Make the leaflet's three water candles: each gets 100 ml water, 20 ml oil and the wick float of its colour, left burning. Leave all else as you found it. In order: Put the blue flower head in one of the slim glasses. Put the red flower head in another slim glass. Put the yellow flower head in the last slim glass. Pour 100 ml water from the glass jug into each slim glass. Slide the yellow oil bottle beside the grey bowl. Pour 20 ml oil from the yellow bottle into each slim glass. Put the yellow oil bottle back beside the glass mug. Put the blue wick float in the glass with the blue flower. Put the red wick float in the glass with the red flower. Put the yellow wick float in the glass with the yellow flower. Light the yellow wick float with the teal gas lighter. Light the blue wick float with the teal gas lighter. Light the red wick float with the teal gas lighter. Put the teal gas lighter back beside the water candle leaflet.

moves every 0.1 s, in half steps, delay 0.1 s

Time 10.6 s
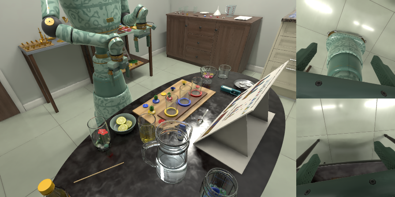C536 R462618457501600500559500581110e392540454 L492596524500600500441500419110e460558587

hold
R500498500
L500504500
Re498506496 L500508500e500510500
Re497512493 L498512501e500516500
Re496514491 L498516501e505520502
Re496514491 L500518500e508522503
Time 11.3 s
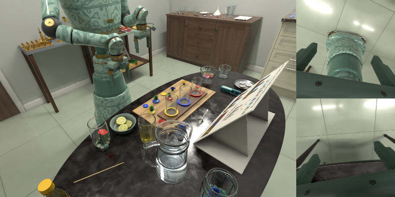C536 R462618457501600500559500581110e392542454 L492598524500600501441500419110e461560587

Re495518489 L501524502e505526502
R501498502e497520488 L501528502e503528501
Re496522486 L500530500e500532500
Re496524484 L500532500e499536498
R500498500e497526484 L500536500e499538498
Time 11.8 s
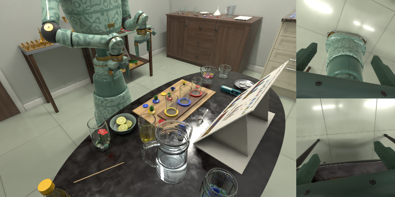C536 R462617457501600499559500581110e391546451 L491605524500600501441500419110e462567587

Re497526484 L500538500e499540498
Re498526481 L500540500e499542498
Re500526480 L500540500e500544500
Re501526482 L500542500e500542500
Re501528482 L499544503e503542501
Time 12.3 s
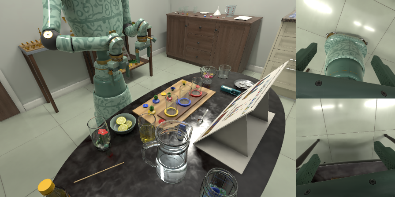C536 R462617457501600499559500581110e390554446 L492616524500600500441500419110e462579587

Re503526481 L499546503e503544503
Re505526481 L500544500e503544501
Re505526481 L500544500e502544499
Re505526481 L500544500e502544499
Re507524480 L498542501e500542500
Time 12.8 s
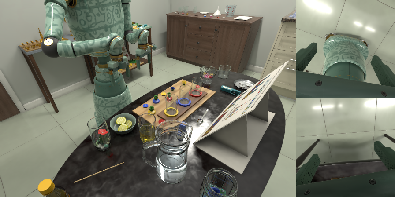C536 R462617457501600499559500581110e390561441 L492628524500600501441500419110e463591588

Re507522480 L498540501e499542498
Re509522481 L500538500e499542498
Re509522481 L500536500e498542496
Re509522481 L500534500e498542494
R501500502e511520480 L500530500e495540493
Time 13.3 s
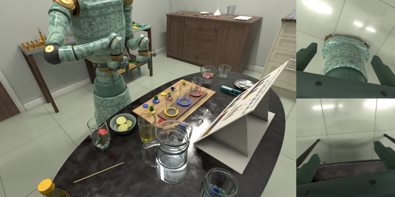C536 R462617457501600499559500581110e392567435 L491639524500600500441500419110e462602587

Re510516483 L500526500e496534495
Re507512486 L499524503e499528498
Re505510491 L498520501e500522500
R498502501e506510493 L500518500e502516499
Re504506494 L500514500e502512499
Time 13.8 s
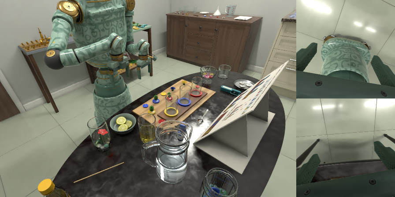C536 R462617457501600499559500581110e394571431 L491647524500600500441500419110e462611587

L500510500e501510502
hold
hold
hold
Le510502504
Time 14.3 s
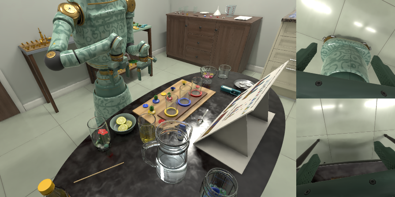C536 R462617457501600499559500581110e395572430 L492649524500600500441500419110e462613586

Le526502511
Le535502516
hold
hold
R500500500
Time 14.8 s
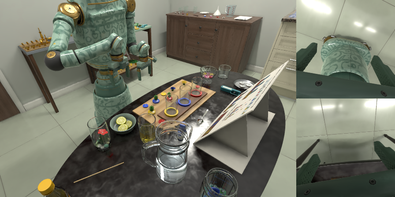C536 R462617457501600500559500581110e395572430 L492649524500600501441500419110e467613589

hold
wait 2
B502501500
B505504501
B509507503
B514510505
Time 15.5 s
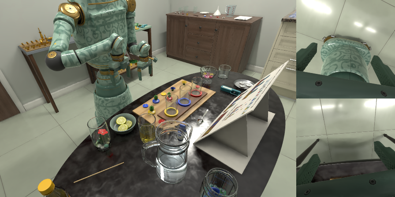C536 R464617457501600500558500581110e396572430 L493649524500600501441500419110e468613589

B518513505
B522515506
B524517507
B527519508
B528520508
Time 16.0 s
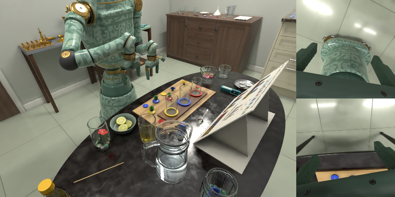C536 R480618458501600500557500582110e411572429 L508649526500600501443500418110e480613590

B529521508
B528521508
B527520508
B526518507
B524516507
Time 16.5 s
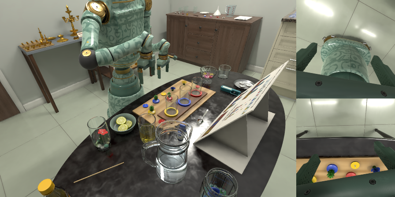C536 R502617461501600500554500584110e434572430 L528649529500600500446500416110e498613592

B521514506
B517512505
B513510503
B509507502
hold
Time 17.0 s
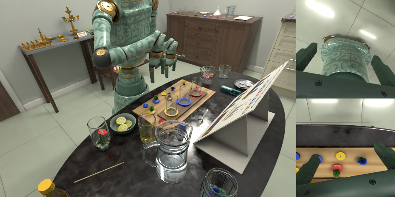C536 R515618462501600500552500585110e450572430 L540649531499600500447500415110e510613593

hold
hold
hold
hold
R508488499500496500490
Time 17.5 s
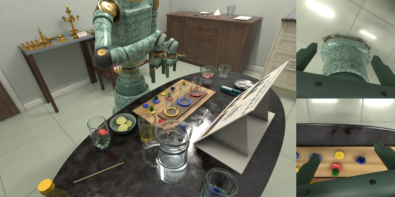C536 R516618462501600500552500585110e451572430 L541649531500600500447500415110e511613594

R523478497500492500460
R547486493501484502460
R570500490501478502477
R573520488500480500500
R563534490500486500500
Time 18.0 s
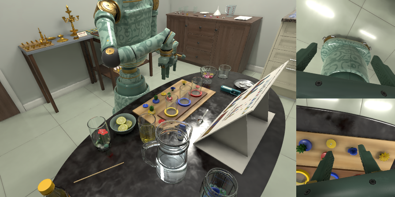C536 R528616460500600500541500591050e460572431 L541649531500600501447500415110e511613594

R545536494e530532531
R528530495499498498500
R512518497
hold
hold
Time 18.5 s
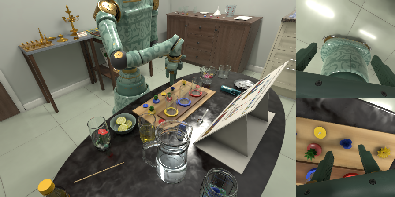C536 R536623458499600500537500593050e468578437 L541649531500600500447500415110e511613594

hold
hold
R499516503
R498532505
R497540503
R498538501500500500497
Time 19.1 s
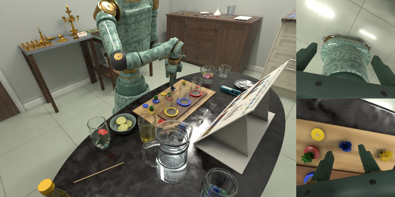C536 R536628459500600500537500593050e467580439 L541649531500600500447500415110e511613594

R499534503
R501528502
R500516500
hold
hold
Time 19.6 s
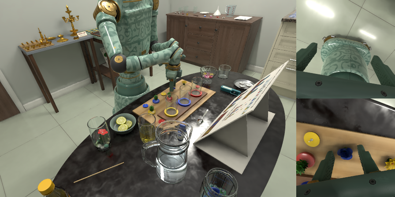C536 R536635459500600500537500593047e466584441 L541649531500600500447500415110e511613594

R498498501499500498497
hold
R500498500500500500497
hold
R500500500500500500497
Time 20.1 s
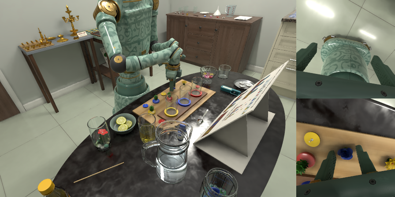C536 R536635459500600500537500593041e466584441 L541649531500600500447500415110e511613594

R498500501
R498500501500500500497
hold
R500498500500500500497
hold
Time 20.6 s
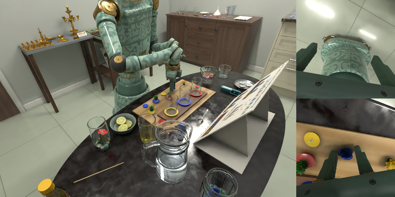C536 R536635459500600500537500593032e466584441 L541649531500600500447500415110e511613594

R500498500500500500497
hold
R498500501500500500497
hold
R500500500498500501497
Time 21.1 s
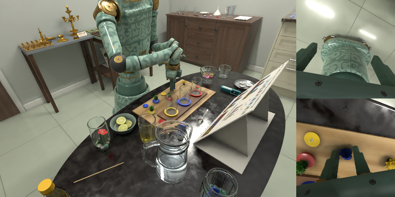C536 R536635459500600500537500593028e466584441 L541649531500600500447500415110e511613594

hold
R501498502500500500497
hold
R500498500500500500497
hold
R498500501500500500497
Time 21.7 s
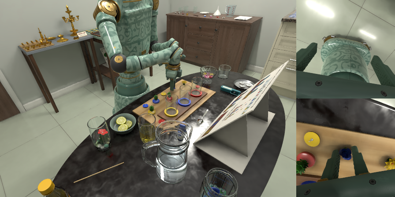C536 R536635459500600500537500593025e466584441 L541649531500600500447500415110e511613594

hold
R500500500500500500497
hold
R500494500
R498478501500500500497
R497456499500498500500
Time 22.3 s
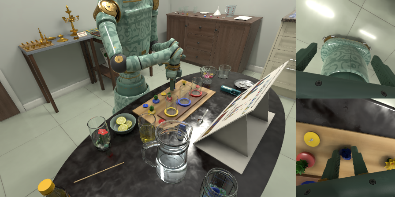C536 R536635459500600500537500593024e466584441 L541649531500600500447500415110e511613594

R493432494500494500500
R488422488500486500500e499462472
R480436478500476500500e487470475
R473462472500468500500
R470482469501464502500
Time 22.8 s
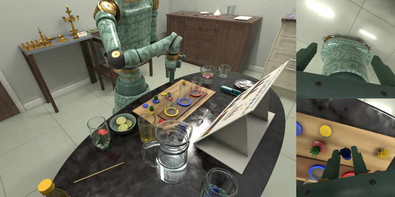C536 R534619456500600499527501596024e465576435 L541649531500600500447500415110e511613594

R470494469501464502500
R470500469500466500500
R469500468500466500500
R469500468500464500500
R470500469501464502500e466504497
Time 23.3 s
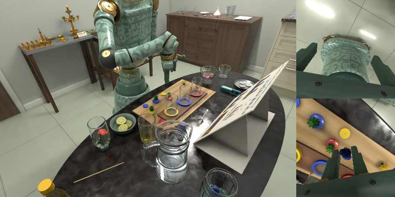C536 R525616447500600500493500600024e455574432 L541649531500600500447500415110e511613594

R470498469500466500500
R470498469500464500500
R470500469500464500500
R471500467500466500500
R472500471500468500500
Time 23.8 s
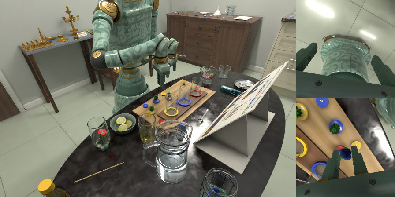C536 R517617439500600500460500592024e446574431 L541649531500600500447500415110e511613594

R474500474500470500500
R480498478500476500500
R487498484498484501500
R492500492498492501500
hold
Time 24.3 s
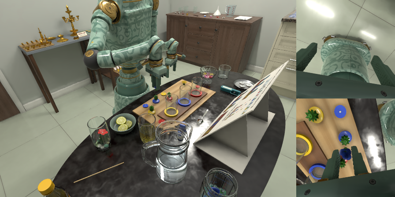C536 R511617432500600500439500579024e439573430 L541649531500600500447500415110e511613594

hold
hold
R501514502e499516509
R498530501
R498530501
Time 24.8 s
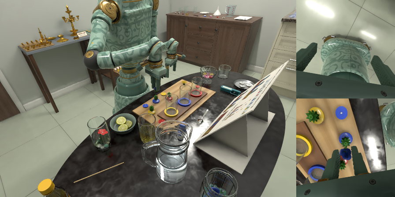C536 R511619432500600500438500579024e439574431 L541649531500600500447500415110e511613594

R500522500
R500516500
R500514500500500500497
hold
R499508503
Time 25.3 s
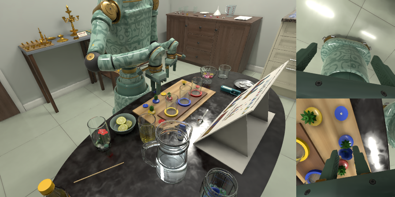C536 R511623432500600499438501579029e438577433 L541649531500600500447500415110e511613594

R499508503502500499507
hold
hold
R499508503501498502507
hold
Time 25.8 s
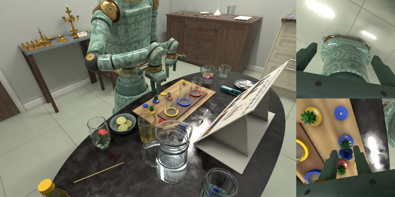C536 R511623432500600500438501579031e438577433 L541649531500600500447500415110e511613594

hold
R499500503
R498494501
R500492500
R497494499
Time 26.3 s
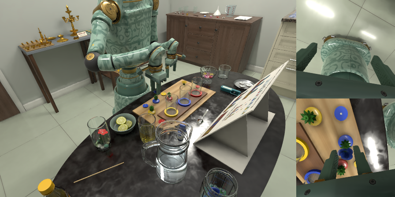C536 R510623432500600500438500578031e438577433 L541649531500600501447500415110e511613594

R497500499
R500504500
R500508500
R498510501
hold
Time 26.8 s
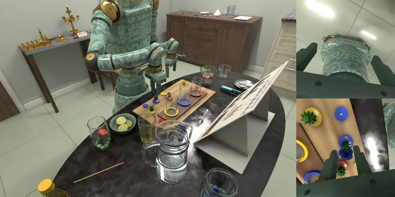C536 R510624432500600500438500578031e438577433 L541649531500600500447500415110e511613594

R501502502
hold
hold
R500504500
R500510500
R498512501
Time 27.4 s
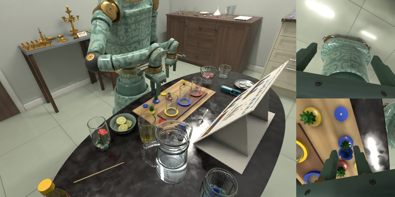C536 R510624432500600500438500578031e438577433 L541649531500600500447500415110e511613594

R498512501
R500496500
R500472500
R502438499
R504416500e512460477
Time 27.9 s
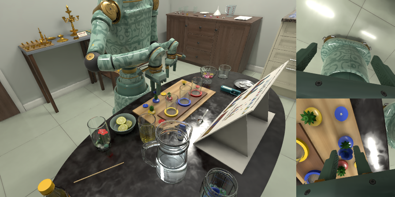C536 R510622432500600500438500578031e438576432 L541649531500600501447500415110e511613594

R519410498500498500500
R536410493500496500500
R560424488500492500500
R578444484500490500500
R589468484500488500500
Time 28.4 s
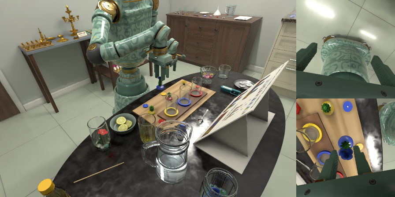C536 R518600430500600500435500576031e448565426 L541649531500600501447500415110e511613594

R594484482499488498500
R592494482499488498500
R583498484499490498500
R563500489499492498500
R543502493497494499500
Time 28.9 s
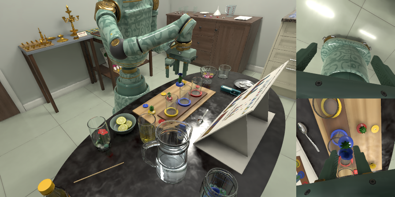C536 R542595425499600501427499569031e474562431 L541649531500600501447500415110e511613594

R522502495
hold
R500500500499500498500
hold
R498502501
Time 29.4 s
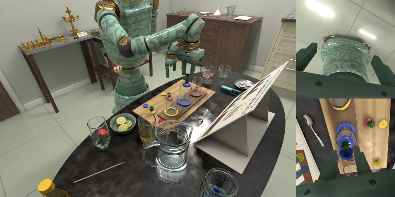C536 R548595424500600500425500567031e480562434 L541649531500600500447500415110e511613594

R498518501
R498534501
R496548502
R496552502
R498546501
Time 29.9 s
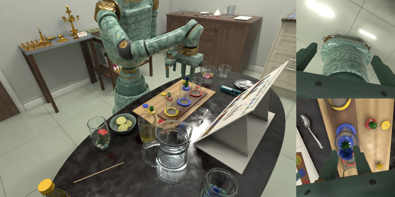C536 R548602424500600500425500567031e479566435 L541649531500600500447500415110e511613594

R500536500
R499530503
R498526501500500500510
R498516501500500500506
hold
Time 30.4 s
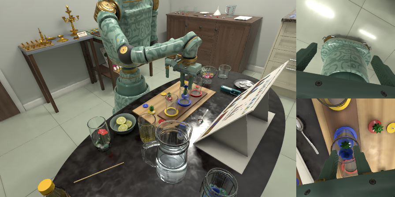C536 R548612424500600500425500567040e478572438 L541649531500600500447500415110e511613594

R498508501
hold
hold
R495488498
R488472492501498502503
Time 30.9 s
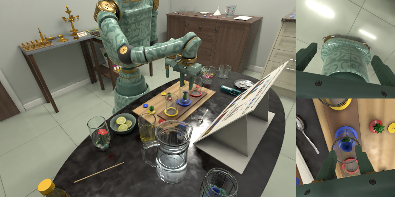C536 R548612424500600500425501567037e478572438 L541649531500600500447500415110e511613594

R471470469500494500500
R453480446502490499504
R440492430502488499500
R435498423500488500503
R437500423500488500500
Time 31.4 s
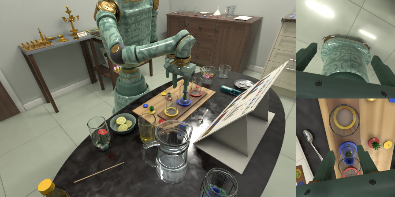C536 R537607411500600500420500560048e470569433 L541649531500600500447500415110e511613594

R437506424500490500500e465502489
R439524428498490501500
R444542435498492501500
R457556449500494500500
R469562463500498500503
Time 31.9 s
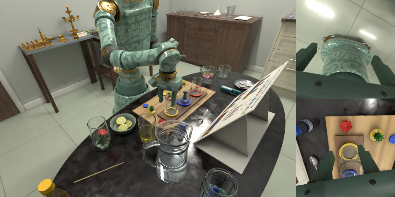C536 R520614392500600500415500553048e460570430 L541649531500600500447500415110e511613594

R479554476498500501500
R488538488
R494520496
R499506498
hold
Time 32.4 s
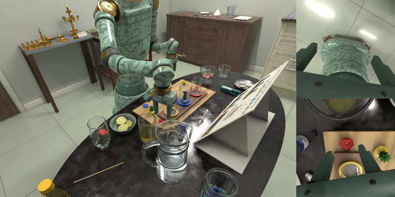C536 R516625387500600500415500552051e459573432 L541649531500600500447500415110e511613594

hold
R501498502
hold
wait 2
R497514503
R496528506
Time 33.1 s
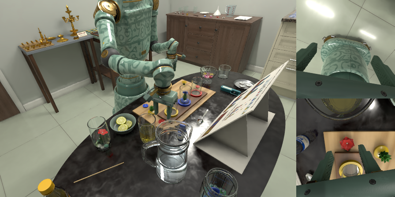C536 R516625387500600500415500553051e459573432 L541649531500600500447500415110e511613594

R496536506
R497534503500500500497
R499530503
R500526500
R500514500
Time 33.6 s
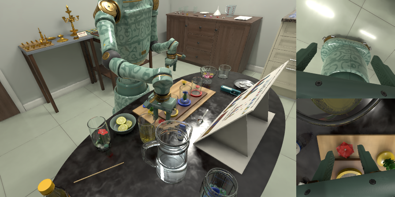C536 R516634388500600500415500552048e459576433 L541649531500600500447500415110e511613594

hold
hold
hold
R498500501500500500497
hold
R500498500500500500497
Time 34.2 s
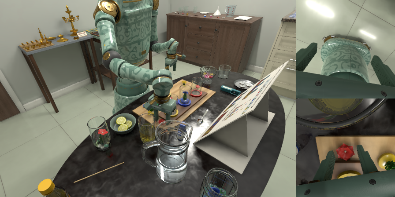C536 R516636388500600500415500553045e460577434 L541649531500600500447500415110e511613594

hold
R500498500500500500497
hold
R498498501500500500497
hold
